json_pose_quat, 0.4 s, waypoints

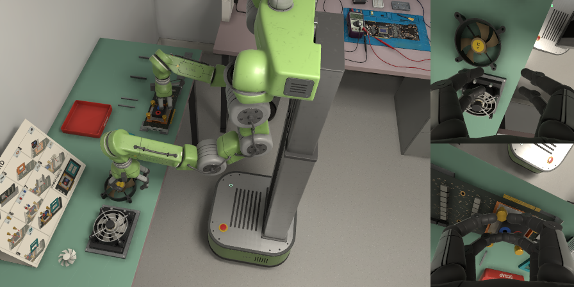R 462 -143 44, 6 2 -100, -41 91 -1, 13, tips 19 -15 132, 18 15 131, -18 5 131, -18 -6 131. L 457 298 115, 0 0 -100, -97 -24 0, 61, tips 18 38 141, 18 -38 140, -18 -39 140, -18 39 140. Base. Camera 43 892 1295, 11 -57 -82, -98 -18 0
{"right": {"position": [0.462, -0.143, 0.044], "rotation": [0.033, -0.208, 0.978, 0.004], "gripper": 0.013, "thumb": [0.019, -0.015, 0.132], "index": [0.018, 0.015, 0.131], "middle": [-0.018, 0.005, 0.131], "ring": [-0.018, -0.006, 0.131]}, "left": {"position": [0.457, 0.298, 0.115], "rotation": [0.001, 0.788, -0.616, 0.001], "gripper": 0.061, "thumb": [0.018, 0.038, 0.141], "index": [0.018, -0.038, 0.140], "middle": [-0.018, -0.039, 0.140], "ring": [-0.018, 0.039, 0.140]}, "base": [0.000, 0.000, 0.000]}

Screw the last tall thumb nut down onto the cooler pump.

{"right": {"position": [0.461, -0.161, 0.043], "rotation": [0.033, 0.262, 0.964, -0.012], "gripper": 0.000, "thumb": [0.019, -0.007, 0.127], "index": [0.014, 0.001, 0.124], "middle": [-0.018, -0.006, 0.124], "ring": [-0.018, 0.005, 0.124]}, "left": {"position": [0.458, 0.298, 0.115], "thumb": [0.018, 0.039, 0.140]}}
